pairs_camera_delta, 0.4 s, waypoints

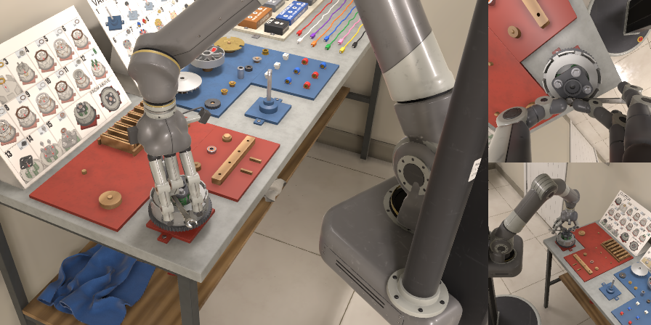R -161 43 1166, -3 79 61, 45 55 -70, 8, tips 0 -17 158, 30 95 176, 0 15 161, -30 95 176. Base. Camera 862, 1 -79 -61

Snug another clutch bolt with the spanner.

position x=+1 y=+0 z=+0 rotation rx=-0.1 ry=+0.4 rz=+0.3 grip=+5 thumb thumb_x=+0 thumb_y=-3 thumb_z=+0 index index_x=+0 index_y=+0 index_z=+0 middle middle_x=+0 middle_y=+3 middle_z=+0 ring ring_x=+0 ring_y=+0 ring_z=+0 | base forward=+0 left=+0 turn_left=-0.1
